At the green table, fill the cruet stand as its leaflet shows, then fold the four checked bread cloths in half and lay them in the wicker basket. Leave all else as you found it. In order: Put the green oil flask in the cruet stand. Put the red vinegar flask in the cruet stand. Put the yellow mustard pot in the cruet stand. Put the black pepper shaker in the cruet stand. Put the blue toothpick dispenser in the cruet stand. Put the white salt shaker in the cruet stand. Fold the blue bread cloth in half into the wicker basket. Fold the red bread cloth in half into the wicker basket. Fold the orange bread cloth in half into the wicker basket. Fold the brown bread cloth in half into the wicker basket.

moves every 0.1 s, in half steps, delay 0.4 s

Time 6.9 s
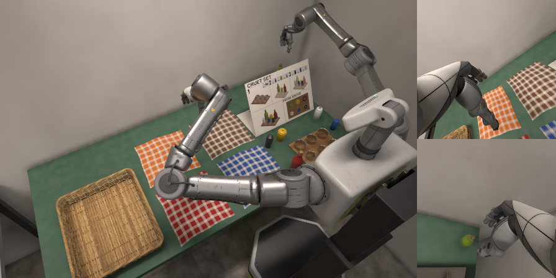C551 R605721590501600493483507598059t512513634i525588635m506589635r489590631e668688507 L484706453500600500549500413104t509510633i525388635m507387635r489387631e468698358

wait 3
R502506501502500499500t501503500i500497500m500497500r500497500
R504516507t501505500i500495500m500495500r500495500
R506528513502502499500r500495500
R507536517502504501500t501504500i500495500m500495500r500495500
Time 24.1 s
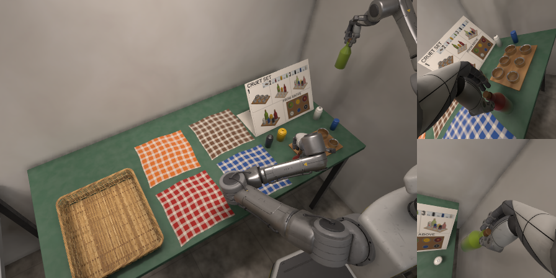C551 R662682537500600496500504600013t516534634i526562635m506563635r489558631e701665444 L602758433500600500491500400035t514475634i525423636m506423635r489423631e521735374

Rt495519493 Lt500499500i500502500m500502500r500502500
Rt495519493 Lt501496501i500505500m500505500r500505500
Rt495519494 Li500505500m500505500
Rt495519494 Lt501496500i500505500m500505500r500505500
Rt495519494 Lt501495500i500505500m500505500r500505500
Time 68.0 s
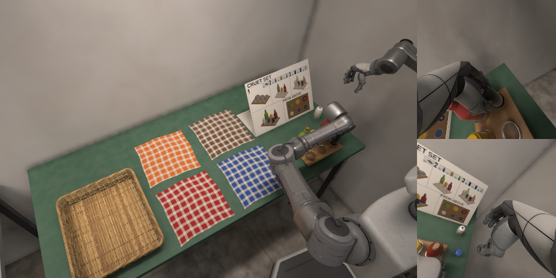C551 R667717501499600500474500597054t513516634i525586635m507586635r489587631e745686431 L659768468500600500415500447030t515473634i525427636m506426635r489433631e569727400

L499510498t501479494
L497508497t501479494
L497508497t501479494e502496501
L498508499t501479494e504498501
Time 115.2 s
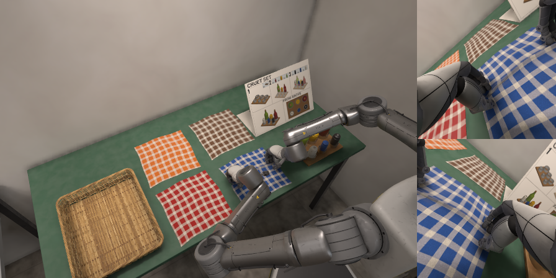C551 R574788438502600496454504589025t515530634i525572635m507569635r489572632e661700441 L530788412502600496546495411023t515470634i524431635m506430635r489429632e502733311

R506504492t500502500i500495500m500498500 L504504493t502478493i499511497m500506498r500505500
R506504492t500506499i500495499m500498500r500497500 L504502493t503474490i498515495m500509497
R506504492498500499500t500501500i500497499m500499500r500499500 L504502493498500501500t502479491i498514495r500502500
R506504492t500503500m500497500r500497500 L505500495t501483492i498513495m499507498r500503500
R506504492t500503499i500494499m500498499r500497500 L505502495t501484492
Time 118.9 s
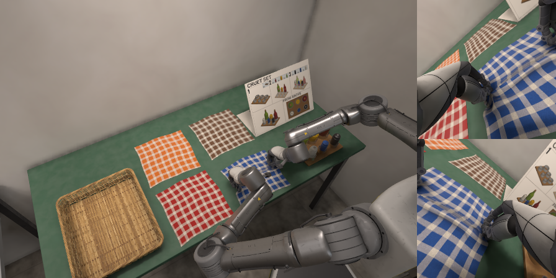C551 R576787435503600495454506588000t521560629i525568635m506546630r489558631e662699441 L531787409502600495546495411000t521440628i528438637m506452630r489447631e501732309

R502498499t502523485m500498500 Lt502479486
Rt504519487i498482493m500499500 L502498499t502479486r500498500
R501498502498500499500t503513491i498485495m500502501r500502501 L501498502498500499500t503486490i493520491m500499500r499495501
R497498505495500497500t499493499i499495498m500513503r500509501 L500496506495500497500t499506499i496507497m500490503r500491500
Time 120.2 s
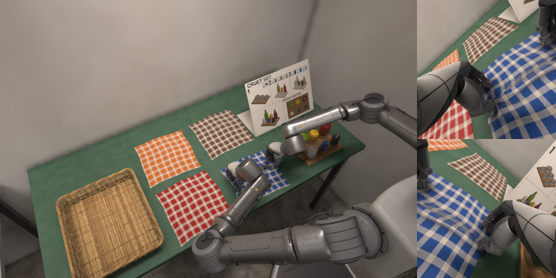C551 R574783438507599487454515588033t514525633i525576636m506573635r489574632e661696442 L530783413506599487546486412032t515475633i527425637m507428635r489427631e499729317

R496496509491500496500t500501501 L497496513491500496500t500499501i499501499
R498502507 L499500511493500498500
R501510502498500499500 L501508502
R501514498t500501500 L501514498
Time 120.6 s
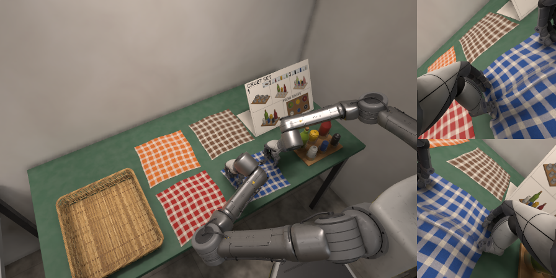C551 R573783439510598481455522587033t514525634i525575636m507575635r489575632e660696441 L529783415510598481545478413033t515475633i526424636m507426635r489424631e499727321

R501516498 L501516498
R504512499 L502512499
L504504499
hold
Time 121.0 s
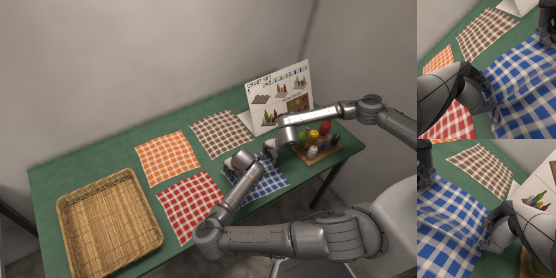C551 R572784441512596477455526586032t515526635i525575635m507575635r489575632e659698441 L528784417512596476544474414032t515474634i525426635m507426635r489424631e500727323

hold
hold
R501502498 L502500499
R501506498 L501506498501500498500
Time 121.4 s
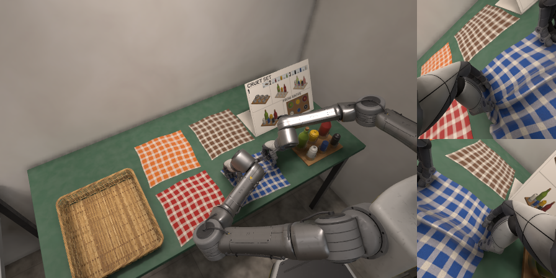C551 R572786441512597477455526586032t515527634i525575635m507575635r489575632e659699440 L528786417512597477545474414032t515474634i525426635m507426635r489424631e500728323

R503508497 L503506497
R504506499 L501504498
R503506497
R503504497
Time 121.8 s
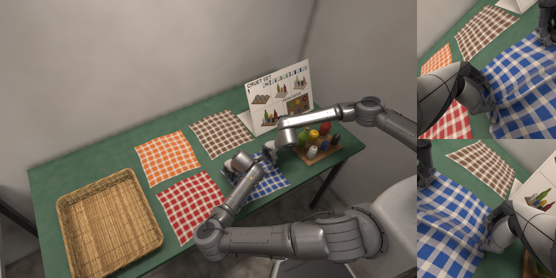C551 R572787440512597477455526586032t515527634i525575635m507575635r489575632e659699440 L528787417512597477544474414032t515474634i525426635m507426635r489424631e500728323

R502504499 L501502502
R501504504 L498502507
R498502509 L497502511
R497504511 L495502512i501497501m500498501
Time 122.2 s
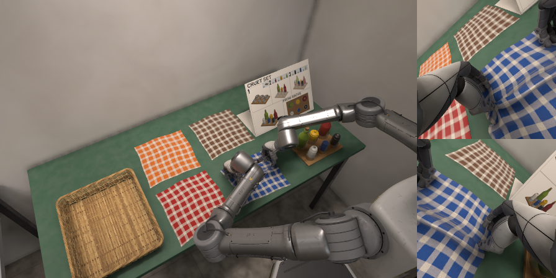C551 R572787440511597477455525586031t515527634i525574635m507575635r489575632e659699440 L528787417513597478544474414032t515474634i525426635m507426635r489424631e500729322

R497504511i500504501 L494502514i501496501
R497504511i500506502m500502501 L494502514i501494501
R497504511i500507502m500503502 L494504514i501493502m500496501
R497504511i501509502m500504502 L494504514i501492502m500495502
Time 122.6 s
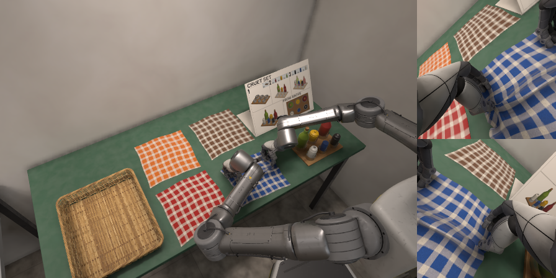C551 R571788442512597477455526586029t515527634i525571634m507573634r489575632e658700440 L527788418513597477544474414029t515474634i524429634m507428635r489424631e501729324

R497506513i501511502m500505502 L492504515i501490502m500494502
R496508514i501512502m500506502 L492504517i501489502m500493502
R496506514i501513502m500507502 L492504517i501488502m500492502
R496506516i502515503m500508503 L492506517i501487502
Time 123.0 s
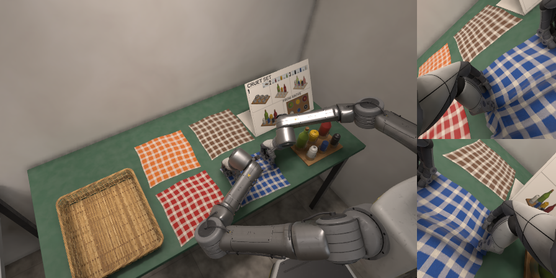C551 R570788444512597477455526586027t515527634i524569634m506571634r489575632e657700439 L526788421513597477544474414028t515474634i525431634m507429634r489424631e501729326

R496508516i502515503m500509503 L492506517i501486502m500492502
R496508516i502516503 L492504515i501485503m500491503
R496508516i502517503m501510503 L492504515i501484503m500491503
R496508516i502518502 L492506517i501484502m500491503
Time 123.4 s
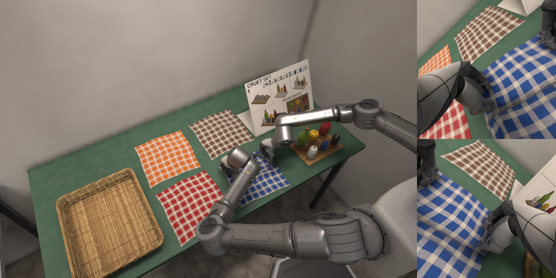C551 R569788446512597477455526586027t515527634i524569634m506571634r489575632e656700439 L524788424513597477544474414028t515474634i525431634m506428634r489424631e502729328

R497510513i502519502m501510503 L494508514i501484502
Ri502520502m501510503 Li501484502
Ri502520502m500511503 Li501483502
R502510506i502520502
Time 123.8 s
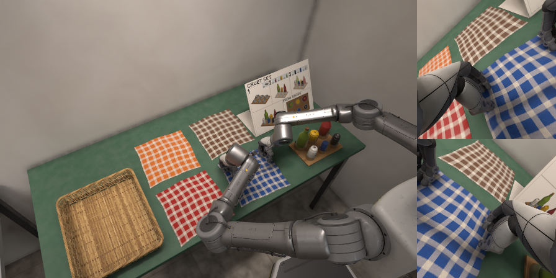C551 R568787448512597477455526586028t515527634i524570635m506572635r489575632e655701438 L523787427513597478544474414030t515474634i524428635m506426635r489424631e502728331

Li502482502m501491503
R502504506502502501500t500499500i502522502m500513503r500502500 L499502502501500502500t500501500i502481502m501490503r500499500
R502496506505504503500 L499494502503502503500i502480502m501489503
R504490501509504502500i502520501 L502486499505502505500
R507484494511504503500m500507501 L504482493508504506500i501487500m500494500
R511482487512504505500i501507500m500503500 L508482485512504507500i500495499m500500499
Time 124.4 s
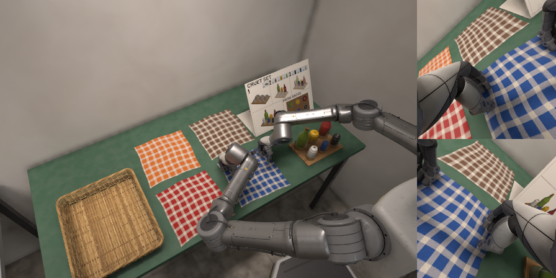C551 R567787448511597477455525586030t515527634i525573635m506574635r489575632e655700438 L523787427512597478544475414031t515474634i524427635m506426635r489424631e502728331

R513486480512502505500i499492500m500495499 L511486478512502507500i499511499m500507498
R514494475512500505500i498484499m500491498 L514492475512500507500i499515499m500508498
R514498475512500505500i498484499m500491498 L514498475512500507500i499514499
R514500475512500505500 L512502476512500507500
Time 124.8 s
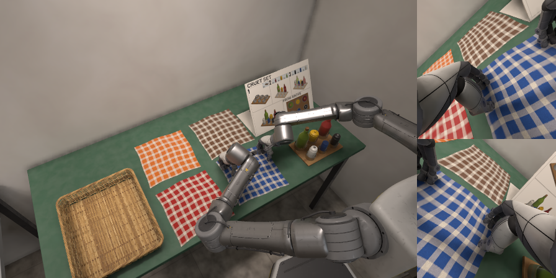C551 R567785449508598483457519588047t515526634i527594636m507586638r489577632e657697440 L522785427508598482543480412046t514474634i526408637m507416637r489424631e501728327

R513502473514500504500 L512502476512500505500
R514502475514500506500 L512502476512500505500
R512502478512500507500 L512502478512500505500
R512506482510500506500 L512506482512500505500
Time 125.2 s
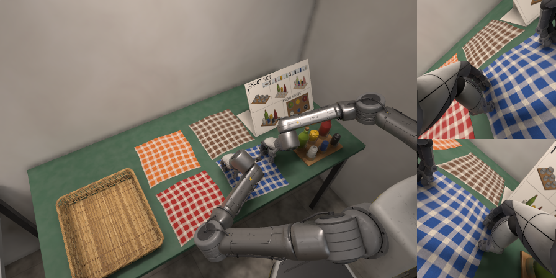C551 R570784444504600492457509590035t514526634i525578636m506577636r489577632e658696441 L525784423503600492543491410035t514475634i525423635m507423635r489424631e501731320

R510514483509500504500 L510512485510500506500
R507516488507500502500 L507516488507500504500
R504516493505500503500 L504516493505500503500
R503510497 L503510497
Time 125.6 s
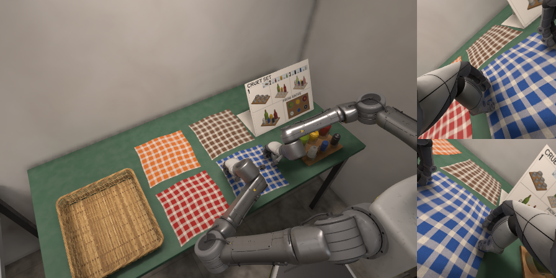C551 R572785440499600502457498590034t514526634i525576636m506576635r489577632e659696441 L527784419499600501544501410034t514475634i525424635m507424635r489424631e502734313

R504504499
R502504499502500499500t500499500 L502500499r500501500
Lt500495499i500503500m500501500r500504500
Lt501491498i500505499m499503499r500505500
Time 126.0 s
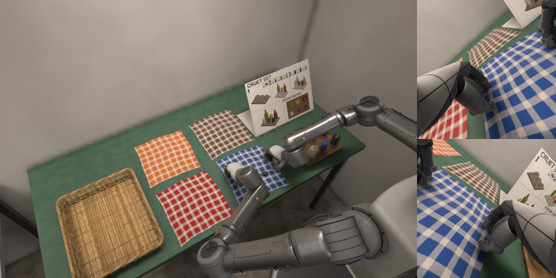C551 R573788438497600506457493590034t515526634i525576636m506576635r489577632e658698440 L527788417497600505543506410034t514475634i525424635m507424635r489424631e504736310

Lt501490498i500506499r500505500
Rt500498500 Lt500495499i500503499r500504500
Lt499501500m500501500
R502504499 L502502499t498509502i500494501m500498501r500494500
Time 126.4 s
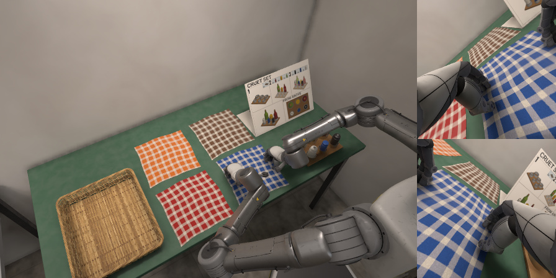C551 R573788438497600507457493590033t515527634i525576636m506576635r489577632e658698440 L527788417497600505543506410031t515473634i525426635m507424635r489426631e504737310

R502498499t500498501 L502498499
Lt499506501
hold
Lt500503500
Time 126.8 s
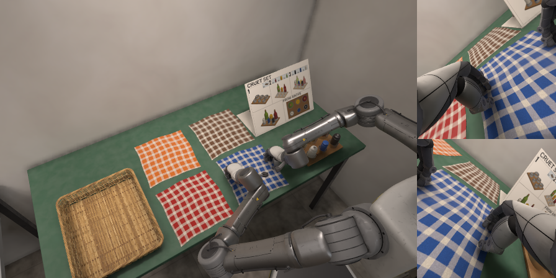C551 R573788438497600507457493590034t515526634i525576636m506576635r489577632e658698440 L527788417497600505543506410023t516467633i525430634m506427634r489430631e504737310

hold
hold
hold
Lt500501501
Rt500497500i500501500m500501500r500501500 Lt499503501i500499500m500498500r500499500
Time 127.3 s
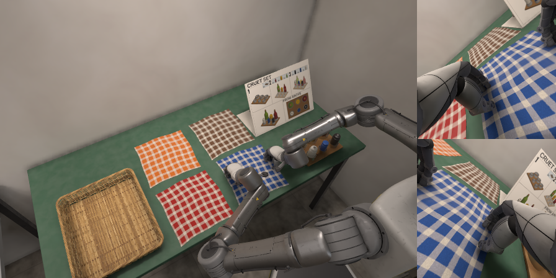C551 R573788438497600507457493590034t514526634i525576636m506576635r489577632e658698440 L527788417497600505543506410034t514475634i525424635m506425635r489423631e504737310

R502496499 L502492499
R502492499 L502490499i500499500
R501492502498500501500 L499492502t500501500
R498496507496500499500t500501500 L498496507498500499500t500499499
R496500509496500499500 L496498509497502497500
R496500507496500499500 L496498509497502497500
R499500502 L499500504
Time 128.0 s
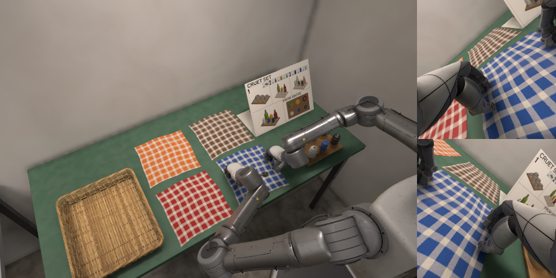C551 R573787438497600507457493590038t514523634i525577636m507577635r489578632e658698440 L527787417497600505543506410038t514477635i525423635m506423635r489423631e504736310

R502500499 L502500501
R503502497 L504502499
R504504499 L504502499
R502502499
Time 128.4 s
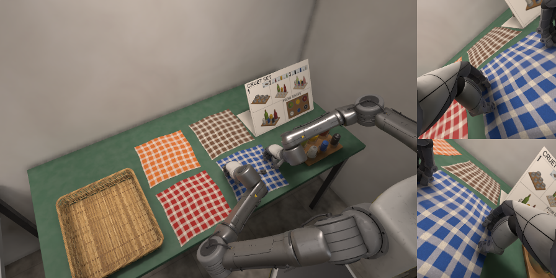C551 R572788440498600504457496590037t514524634i525577636m507577635r489578632e658698440 L526787419499600503543504410037t514476634i525423635m506423635r489422631e503735312

L501500498
hold
hold
R502500499500500500500
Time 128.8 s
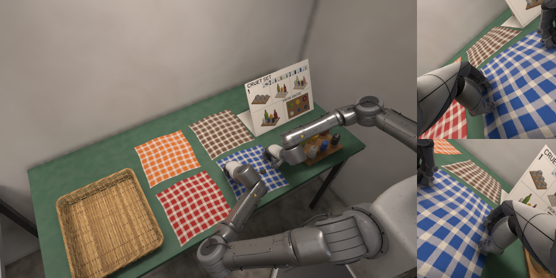C551 R572788440498600503457496590037t514524634i525577636m507577635r489578632e658698440 L526788419499600503543503410037t514476634i525423635m506423635r489422631e504736312

L502498499
R502504499 L502502499
R502508499 L502506499
R502510499 L502508499
hold
R502508499 L502506499
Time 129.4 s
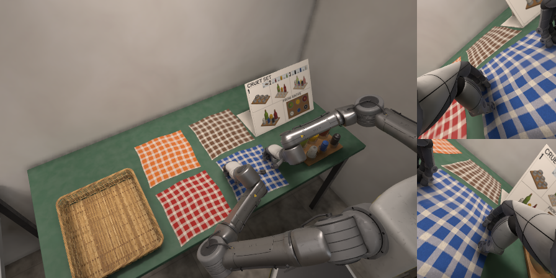C551 R572788440499600503457497590037t514524634i525577636m507577635r489578632e658698440 L526788419499600503543503410037t514476634i525423635m506423635r489422631e504736312

R502506499 Lt500497500i500502500m500501500r500503500
Lt500493499i500504499m500502499r500505500
L502506499t500491499i500505499
Lt500492499m500502500r500503500
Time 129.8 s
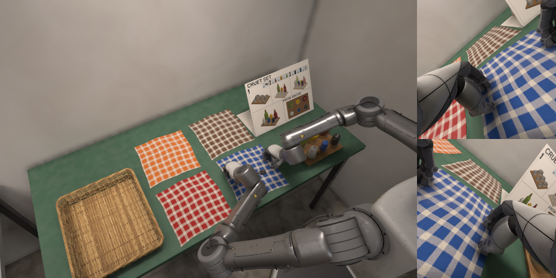C551 R572788440499600502457497590037t514524634i525577636m507577635r489578632e657698440 L526788419499600503543503410037t514476634i525423635m506423635r489422631e504736312

Lt500493499i500501500
Lt500494499r500502500
R502504499 Lt500496500i500499501
hold
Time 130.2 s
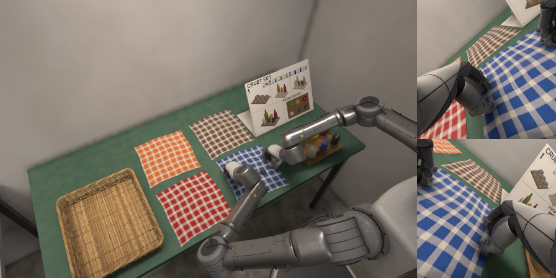C551 R572788440499600502457497590036t514524634i525577636m507577635r489578632e657698440 L526788419499600503543503410033t514475634i525427634m506424634r489427631e504736312

Lt500497500i500499500
Lr500501500
L502506499
R502506499500500500500 L502504499500500500500t500497500
R502506499498500499500 L502506499498500499500
R501504502496500499500 L502506501496500499500t500498500
R501504502496502499500
R502504499 Li500499501
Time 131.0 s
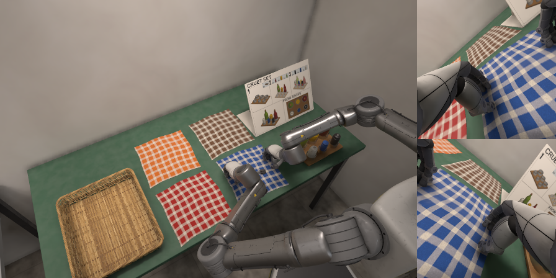C551 R572788440499600502457497590036t514524634i525577636m507577635r489578632e658698440 L526788419499600503543503410033t514476634i525427635m506425635r489430631e504735312

R503504497500500500500t500502500i500499500m500499500r500499500 L502504499
R503506497t500505499i500498500r500495500 L501504498500498500500r500499500
R503506495t501510498i500495499m500498499r500494500 L503506497t500497500i500499500r500495500
R505506495t501516496i500491498m500496499 L503506495t500494499i500502500m500501500r500499500
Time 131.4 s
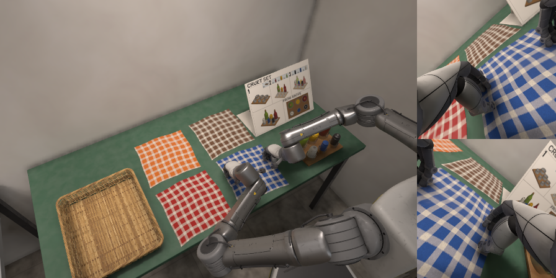C551 R571789440500600499457500590036t514524634i525576635m506576635r489578632e658698440 L526789419500600500542500409033t514476634i525427635m506426635r489430631e503735313

R504504493t501516496i499490498m500495499r500497500 L505506495t501490498i499505499m500502500r500502500
R506504492t500511498i499489498 L505506495500500500500t501484496i499509498m500504499
R506504492t499502500i499494499r500498500 L504506493t501484496i499510498m500505499r500503500
R506504492t498489504i500503501m500501502r500501500 L506504490t500489497i499511498r500502500
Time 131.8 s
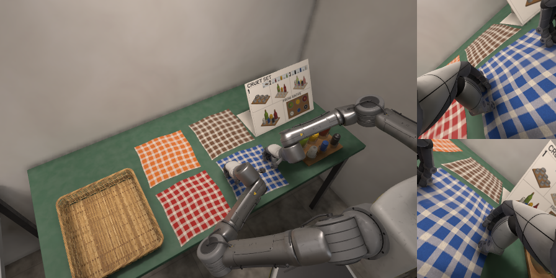C551 R572789440500600500457500590030t515529633i525576635m506576635r489573632e658698440 L526789419500600500543500410033t514475634i525426635m506425635r489427631e503735313

R506504490t498490504m500498502r500499500 L506504490t499494499i499510498m500503500r500502500
Rt499496501i500499500m500501500r500498500 L504506493t499496499i499508498m500503499r500503500
R504506493t500508498i500494499m500497499 L505506495t499496499i500506498r500503500
R506506492t501515496i500490498m500494498r500497500 L504506493t499496499i500507498m500503499r500503500
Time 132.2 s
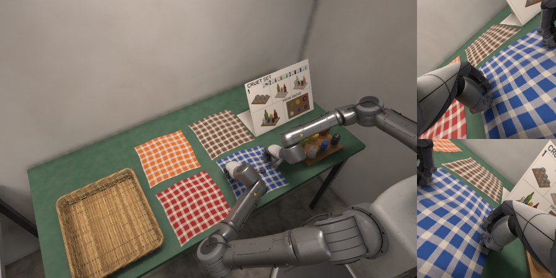C551 R572789440499600500457500590014t517541631i524572635m506571634r489570632e658698440 L527789418500600501543501410014t517460631i525430635m506430634r489431631e503735312

R506506492t501514496i499490498 Lt499497499m500502500
R506506490t500509497i499490498 L504504493t499497499r500502500
R506506490t499500500i499493499m500499500r500499500 L504504493t499497499i499505499m500501500
R506506490t498489505i501502501m500500502r500498500 L504506493t499498500m500502500
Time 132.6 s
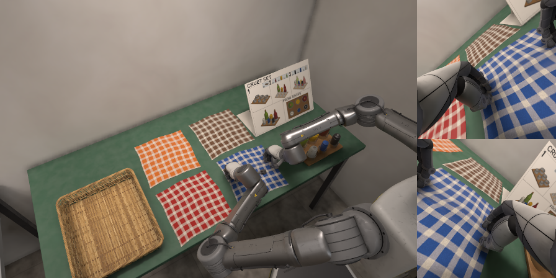C551 R572789439499600500457499590019t517537633i524574635m506572635r489569632e658698440 L527789418500600501543501410005t518455630i524435634m506433633r489434631e504736312

Rm500498502 L504506493t499498500r500501500
Rm500497501 L504506493t499498500i499506499m500502500r500502500
Rt500501500i500497500m500499500r500498500 Lt499498500
Rt501509497i499492498m500498499r500498500 Lt499498500i500507498m500502500
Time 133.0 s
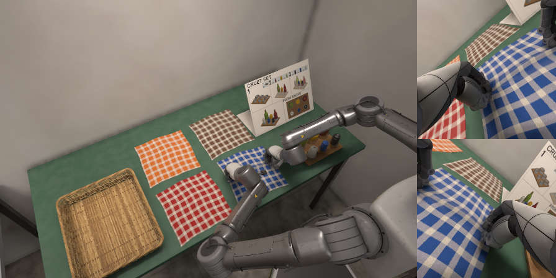C551 R572789438499600500457499590006t518547630i524570635m506568634r489567632e658698440 L527789417500600501543501410001t518453629i524437633m506435633r489436631e504736311

Rt501515494i499489497m500496498 Lt499498500i500508498m500502500r500502500
Rt501512496i499490497m500496499 Lt499499500i500507498
Rt500507498 Lt499500500i499506499
Rt499504499i499492498 Lt499501501r500501500
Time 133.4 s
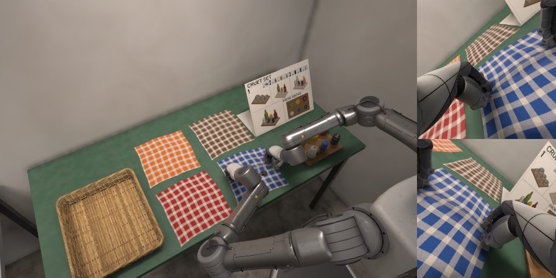C551 R573788438500600501457499590014t517539634i525571636m506567635r489565632e658698440 L527789417500600501543501410000t519451630i524437634m506436633r489438631e504736311

Rt499504498 Lt498503501i499504499m500501500
Rt499502499r500499500 Lt498504502r500501500
Rt499500500i499495499m500499500 Lt498505502i500503500m500500501r500501500
Rt499499501 Lt498505502i500502500
Rt499498501i500496499 Lt499504501r500501500
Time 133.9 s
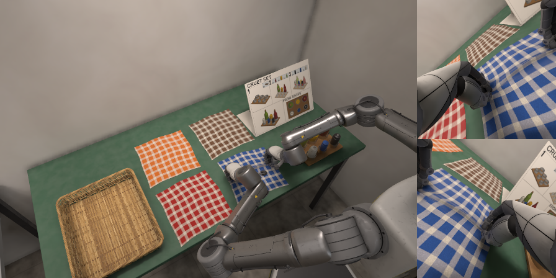C551 R573789438499600500457499590000t519550631i525568635m507565634r489564632e658698440 L527789417500600501543501410000t518453631i524438635m506437634r489440631e504736311

R505506495t499498501 Lr500502500
Rt499498501i500497500r500499500
Rt499497501i500498500 Lt499502501
Rt499497501m500500501 Li500501500
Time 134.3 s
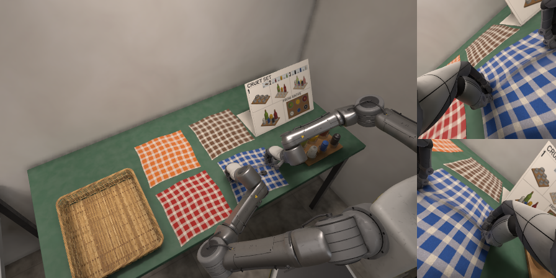C551 R573789438499600500457499590001t518548632i524567635m507565634r489563632e658698440 L527789417500600501543501410005t517459633i524438635m506437635r489441631e504736311

Rt499497501
Rt498491502i500496501r500503500
hold
R505508495500500500500t499495501i500501500m500500501r500501500
R504508493502500499500i500495499m500499500
R504508493502500499500t500501500i500496499r500498500
